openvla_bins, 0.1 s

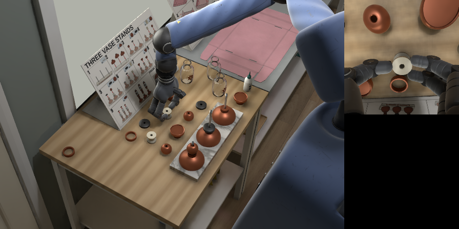R -21 -9 1863, 0 67 74, -65 56 -51, 29, tips 0 -28 158, 15 25 160, -15 22 159. Base. Camera 1399, 1 -67 -74

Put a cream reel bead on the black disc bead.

128 128 128 128 128 128 42 128 126 129 128 128 128 128 128 128 128 128 128
